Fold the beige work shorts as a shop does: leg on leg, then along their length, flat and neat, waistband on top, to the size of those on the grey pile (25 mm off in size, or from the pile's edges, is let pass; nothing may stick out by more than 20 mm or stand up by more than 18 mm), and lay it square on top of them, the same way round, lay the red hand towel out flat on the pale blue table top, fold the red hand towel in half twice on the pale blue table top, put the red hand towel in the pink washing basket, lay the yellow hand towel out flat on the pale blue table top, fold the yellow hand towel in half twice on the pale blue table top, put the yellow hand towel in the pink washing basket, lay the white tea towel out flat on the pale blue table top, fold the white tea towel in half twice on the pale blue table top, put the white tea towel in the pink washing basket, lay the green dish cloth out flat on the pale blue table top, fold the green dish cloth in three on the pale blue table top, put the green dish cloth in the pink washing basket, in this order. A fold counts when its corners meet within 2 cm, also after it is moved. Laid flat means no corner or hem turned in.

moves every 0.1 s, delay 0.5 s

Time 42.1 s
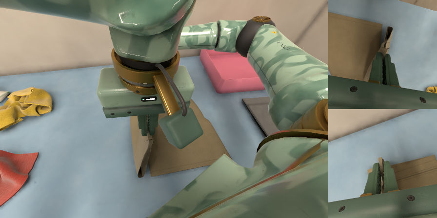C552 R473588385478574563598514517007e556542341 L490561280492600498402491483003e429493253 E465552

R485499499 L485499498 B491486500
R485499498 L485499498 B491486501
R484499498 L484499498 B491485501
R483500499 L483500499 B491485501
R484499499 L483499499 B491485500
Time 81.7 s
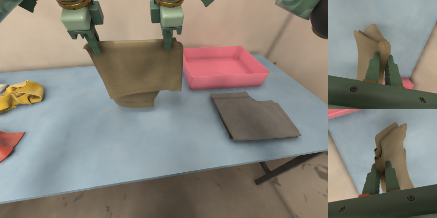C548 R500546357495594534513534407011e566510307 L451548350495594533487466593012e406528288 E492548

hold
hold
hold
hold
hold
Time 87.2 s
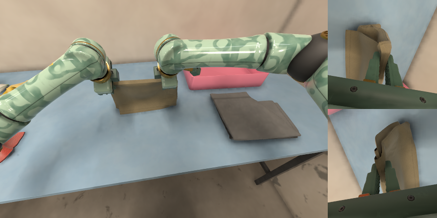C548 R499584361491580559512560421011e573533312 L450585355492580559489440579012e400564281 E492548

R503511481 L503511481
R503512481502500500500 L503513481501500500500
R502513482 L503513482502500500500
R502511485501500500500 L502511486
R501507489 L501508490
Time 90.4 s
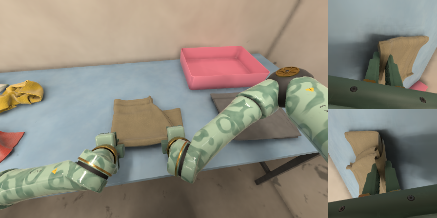C548 R506614315491573568510569428011e570552311 L457615308490573568489432572012e392587258 E492548

L500500500
hold
hold
hold
R500493502 L500493502
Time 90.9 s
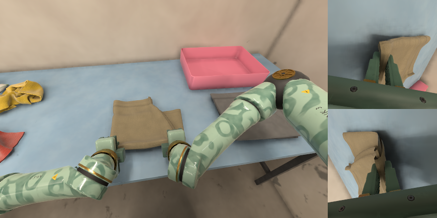C548 R506615313491573568510569428011e570553311 L457616306490573568489431572012e392587257 E492548

R500486505 L500486505499500500500
R499478508499499499500 L499478508
R499473510498499499500 L499473510498501500500
R499470511 L499469511
R499470512498500500500 L499469511498500500500e503484517
R498470512 L499469512498500499500
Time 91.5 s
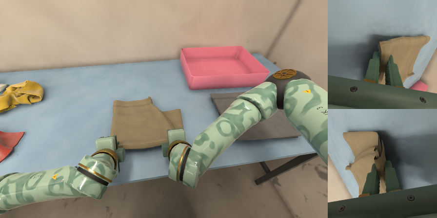C548 R506613314491573568510569428011e571551311 L457614307490573568489431572012e392587259 E492548

R498470513498500499500 L499469513498500499500
R498471513 L498470513
R498471513498501500500 L498470513498500500500
R499470513498501500500 L499470513e497467518
R499470513498500500500 L498470513498500499500e496464516
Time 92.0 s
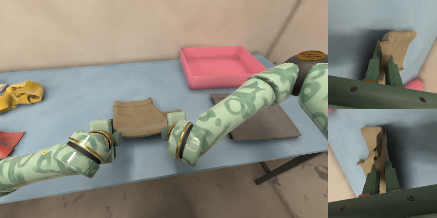C548 R505599320490575565511566426011e575539311 L456600313490575565490434575012e393580266 E492548

R499471513498500499500 L498470512498500499500e498469512
R498471513498500499500 L498469512498500499500e501473510
R498469512498500500500 L499469512498500500500e503475510
R499470512498500500500 L499470512498500500500e503476509
R499471513497501499500 L498470512498500499500e503476508
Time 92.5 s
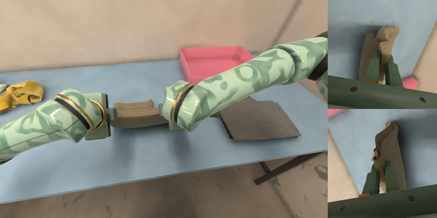C548 R504583327491578562511563423011e578529310 L455585320491577563490437577012e393565275 E492548

R498471513497501499500 L498470512497500499500e502472507
R498470512497500500500 L498470512497500499500e502468505
R499470511498500500500 L499469511498500499500e503471504
R499470511498500500500 L499469511498500499500e505475504
R498471512497500499500 L498471511497500500500e507479505
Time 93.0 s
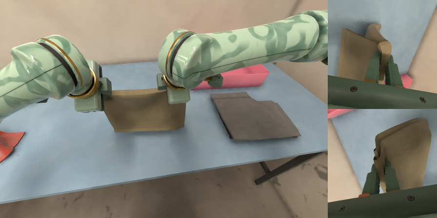C548 R503568334492580559512560421011e579521308 L454569327491580559489441580012e393552281 E492548

R498476510 L498476509498500500500
R499483506499500500500 L499482506499500500500
R500490503 L500490503
hold
hold
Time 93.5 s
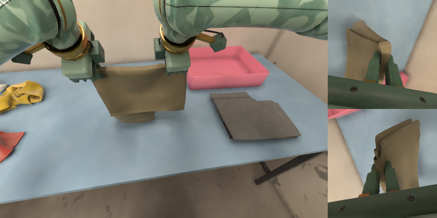C548 R502552341492584554512555417011e577513307 L453554334492584554488445583012e396537283 E492548

L500499499
hold
B500499500
B500494500
B500486500
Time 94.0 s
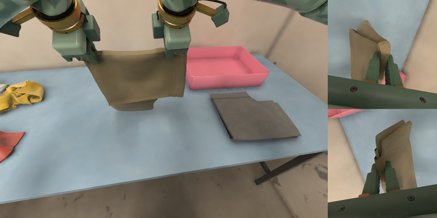C548 R502546343492585553512553416011e576512306 L453548337492585552488447584012e397534284 E492548

R502499499 L502499499500500500500 B500477500
B500469500
B500462501
B500456501
B499450501
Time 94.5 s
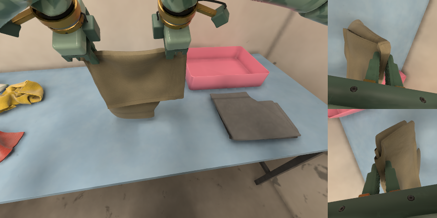C548 R502546343493585553512553416011e578512306 L453548337492585553488447584012e399534284 E492548

B499445501
R502499499500500500500 B499441501
B500438500
B500436500
B500435501
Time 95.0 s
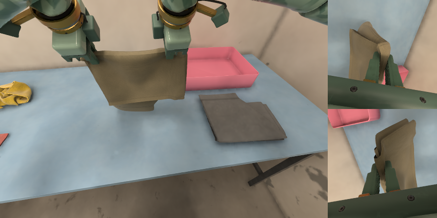C548 R502546343492585553512553416011e577511306 L453548336492585552488447584012e397534284 E492548

B499435501
B499436501
B500438501
B500441501
B500446500
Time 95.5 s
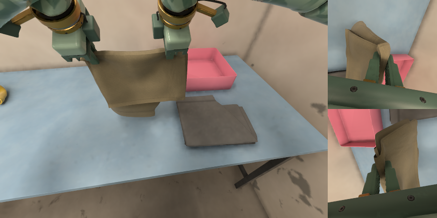C548 R502546343492585553512553416011e580511306 L453548336492585552488447584012e400534284 E492548

B499451500
B500457501
B500464501
B500471500
B499478500
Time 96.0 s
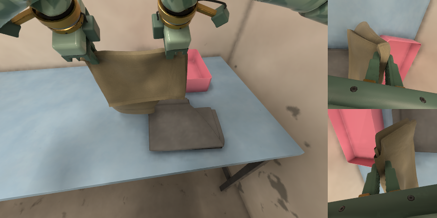C548 R502546343492585553512553416011e576511306 L453547336492585552488447584012e397534284 E492548

B500486500
hold
hold
hold
hold
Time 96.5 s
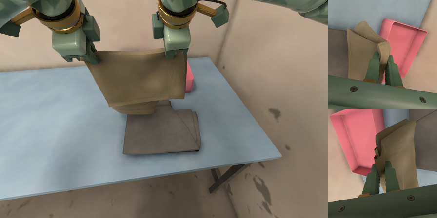C548 R502546343492585553512553416011e577511306 L453548336492585552488447584012e398534284 E492548

hold
hold
hold
hold
hold
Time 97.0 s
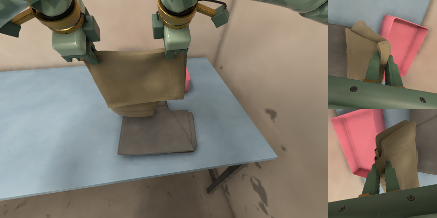C548 R502546343493585553512553416011e577511306 L453548336492585552488447584012e397534284 E492548

hold
hold
hold
hold
hold
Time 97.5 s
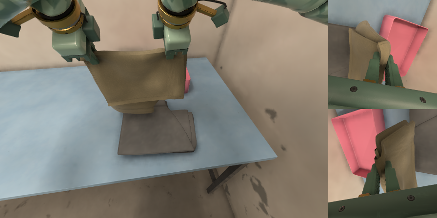C548 R502546343492585553512553416011e577511306 L453548336492585552488447584012e397534284 E492548

hold
R504499504 L503499505
R508499509500501500500 L507499512500501500500
R512500515500502500500 L511500519501502500500
R514501519501503500500 L512500523501502500500
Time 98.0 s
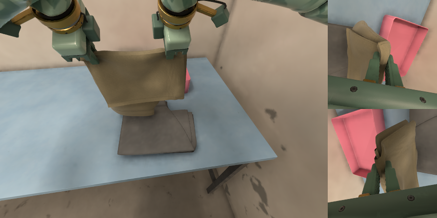C548 R502546343492585553512553416011e576511306 L453548336492585552488447584012e397534284 E492548

R513501519 L511501523501502500500
R512500518501502500500 L510501521501502500500
R510501516501503500500 L508501519502502500500
R507501515 L506501518502502500500e517513507
R504502514501502500500 L504502516502502500500
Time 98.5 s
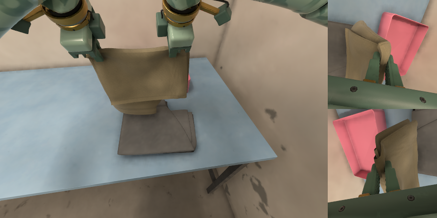C548 R505546348493585553511553416011e579514306 L456548343493585553490447584012e403536287 E492548

R502505512501502500500 L502505514
R500511511502501500500 L500511512502501500500
R499517510502500500500 L499517511
R500522509502500500500 L499522509502500500500
R500523506503500501500 L499524506503500501500
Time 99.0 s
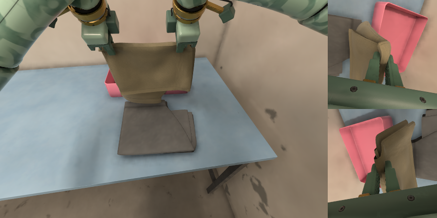C548 R510547358495584554507554416011e580517307 L461549354495584554493446584012e412542291 E492548

R500523501 L500523501
R500522497502500500500 L500522497502500500500
R500522494 L500522494
R501523492501500500500 L500523492501500500500
R501522490501500500500 L501522490501500500500
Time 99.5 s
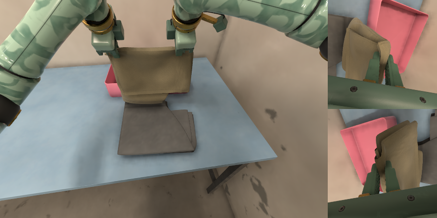C548 R510556364496583556506556418011e580524309 L461557360496583556494444582012e414551291 E492548

R501520489502500500500 L501521489502500501500
R501517487 L501517488
R501514486502500500500 L501515486501500500500e495515492
R502512483 L501512483501500500500
R502510480501500500500 L501511480502500500500
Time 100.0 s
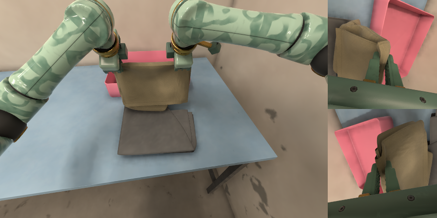C548 R510569362496581559506559419011e582531309 L461570358496581559494441581012e411560288 E492548

R501509478501500500500 L502510478
R501509477502500500500 L501510478501500501500
R502510479 L502510479501500501500
R502512480501500500500 L502512480501500500500
R502513481501500500500 L502513481501500500500
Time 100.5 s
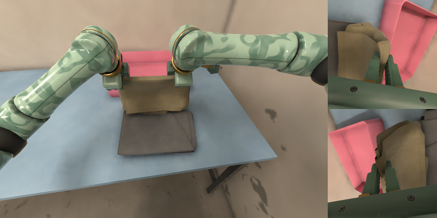C548 R511577355496579561506561421011e585534309 L462578351496579561494439579012e407568283 E492548

R501513481501500500500 L501514482501500500500
R501514481501500500500 L501514482501500501500
R501514482502500500500 L501515482501500501500
R501514482 L501514482502500500500
R501514482501500501500 L501515482
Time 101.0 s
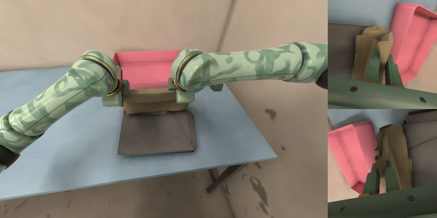C548 R512583345496578563506563423011e586536308 L462584341496578563495437577012e404571280 E492548

R501514481 L502515482501500500500
R502514482501500500500 L502515482501500501500
R501514482502500500500 L501514482
R501514482 L501514482501500500500
R501514482501500500500 L501515483502500500500
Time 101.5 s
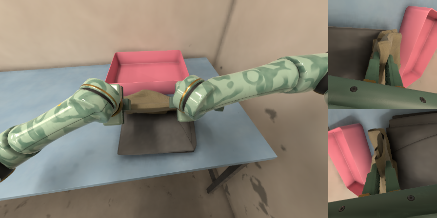C548 R512591334495576565506565424011e586540308 L463592330496576565495435575012e401578274 E492548

R501514483501500500500 L502515484
R501511486501500500500 L501512486
R501508490501500500500 L501508490501500500500
R500504494 L500504494
hold
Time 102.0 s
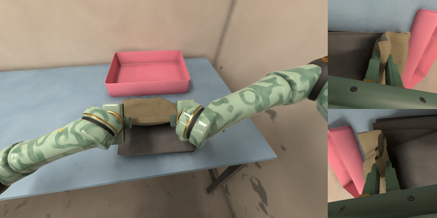C548 R513599325495574567505567426011e583545309 L464600321495574567495433574012e399584268 E492548

hold
hold
hold
hold
hold
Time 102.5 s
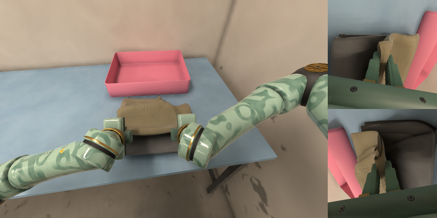C548 R513604319495573568505568427011e581548309 L464605316495573568495432573012e398586265 E492548

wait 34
R500501497 L501501497
R501502494 L501502494
R501503490 L501503490
R501504488501499500500 L501504488500500501500
R500505487 L501506487
R501506487 L502507487
R501507487 L501507488
R501507488 L501507488
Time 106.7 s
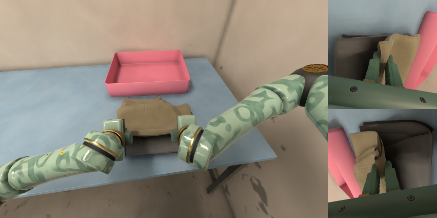C548 R514605318495573568505568427011e580549310 L464606314496573568494432573012e398587264 E492548

R500506490 L501506491
R500504493 L501505493
R500502496
hold
hold
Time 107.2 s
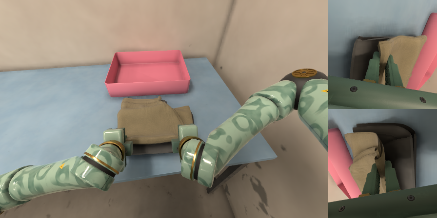C548 R514608311495573568506569427011e577553310 L465609308495573568495432573012e399591261 E492548

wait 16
R501503497497500500500 L500502496498499500500
R501505494494500500500 L500505493495499500500
R500504495495500501500 L500504494
R500501497
hold
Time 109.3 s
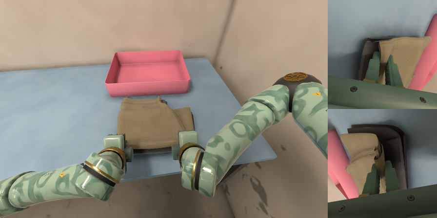C548 R514610309495573568506569427011e576554310 L465611305495573568495432573012e399592260 E492548

hold
hold
R500499500500500499506 L500501499499501500506
R500499501500501499510 L499501499498501500510
R500498501500501499504 L499501500498500500504
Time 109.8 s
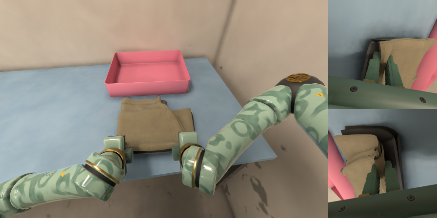C548 R514611307494577564505564424011e577555309 L465612304494576565494435575012e399593259 E492548

R500498501500500499503 L499502499498500500504
R500498501
L499501500499501500500
R500499501
hold
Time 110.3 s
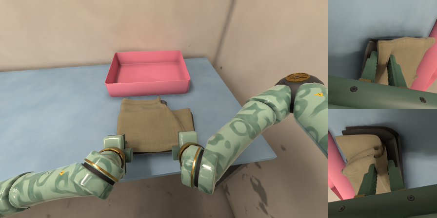C548 R514611308495577564505564423021e577554310 L465612304495576564494435576020e399592259 E492548

R500499500
hold
hold
hold
hold
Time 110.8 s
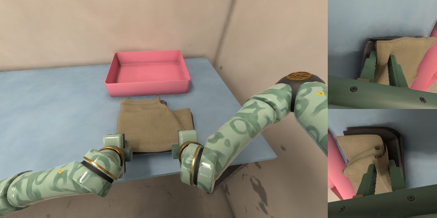C548 R514611308496577564506564423024e577554310 L465612304496577564494436577023e399592259 E492548

hold
R499500500
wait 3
R500500496498500500500 L500503496497500500500
R500501493496500500500 L500504493495500500503
R501501489494500500500 L501505487493500500500
R502502485492500500500 L502506483491500501500
R501502483492500500500 L502506482490500500500e504503502
R501501483491500499500 L502506482489501500500e500497506
R500500483490501499500 L502505480489501500500e497489511
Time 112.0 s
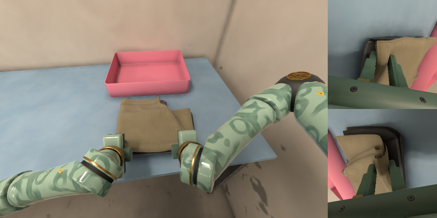C548 R514611307496578562506563422024e577553310 L465612304496578562494437578022e399592259 E492548

R500500483490501499500 L502504479489500500500e495482516
R500499487492500499500 L501502483490500499500e495481516
R501498492493500499500 L501500489491500499500e495483514
R501495496494500500500 L500496494493500500500e497482513
R500491498495500500500 L500492498495500500500e497481514
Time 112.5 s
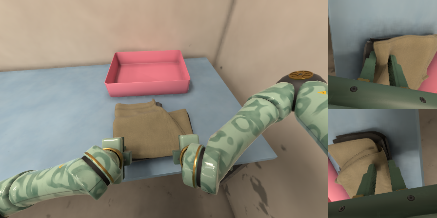C548 R515612299496586550506550414024e577552310 L465612296496586551494449586023e400591262 E492548

R500489499496500500500 L500488499496500500500e497479514
R500487500497500499500 L500486500496500500500e497477515
R500484500497500499500 L501483500496500499500e497472516
R500482500496500500500 L501482500496500499500e497469516
R500484500497500500500 L500484500
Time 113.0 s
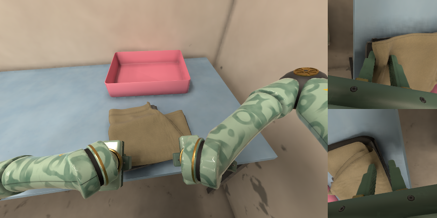C548 R515610295497592538506538408024e578550310 L466612290497593538493462592026e398581270 E492548

R501488500498500500500 L500488500498500500500
L500493500
R500498500
hold
hold
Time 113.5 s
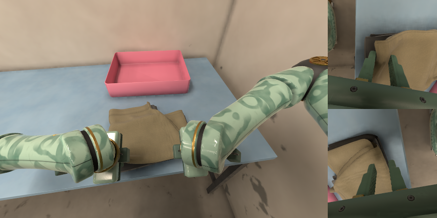C548 R515603295498595533507533406024e580544310 L466605290497595532493468595026e397570276 E492548

hold
hold
hold
hold
L500501499500500500505
L500502500500500500514
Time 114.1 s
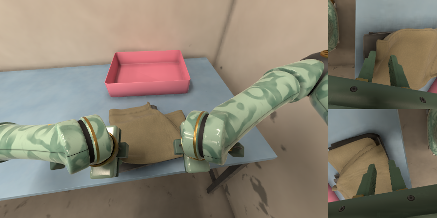C548 R515600295498595531507531405024e580541310 L466602291497595530493470595026e397566278 E492548

L501502500
L501503500500500500509
L501503500
L500503500500500500509
L500503500
L500504500500500500509
L501504500
L501503501500500500509
